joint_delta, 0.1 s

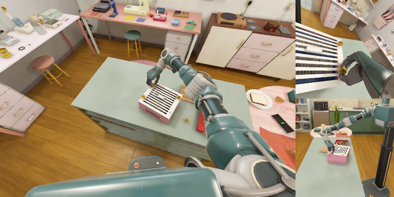R joints 64 16 -62 34 96 -87 -103, 619 -90 131, 0 1 -100, -39 92 0, 19, tips 16 28 124, 24 61 126, 7 62 125, -10 41 64, -21 39 58. Torso joints 832. Base. Head -5 58. Camera 124 -9 739, 53 -4 -85, -9 -100 0

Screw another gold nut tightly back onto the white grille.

R459560522623491582654484t501516496i498490497m499492497r500500497l501500498 B500500500 E501499
